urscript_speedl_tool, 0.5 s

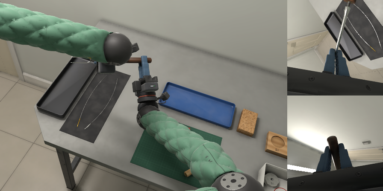R 63 767 780, -16 -49 86, -30 85 43, 18. L -92 730 732, -32 77 56, 10 61 -78, 5. Camera 1018, 7 78 63, 100 -9 0

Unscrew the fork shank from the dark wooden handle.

speedl(in_tool([0.000, 0.001, 0.001, 0.00, 0.00, 0.00]), a=5) # right
rq_move(255) # right
speedl(in_tool([0.002, -0.005, 0.003, -1.72, 0.00, -0.01]), a=5) # left
rq_move(255) # left
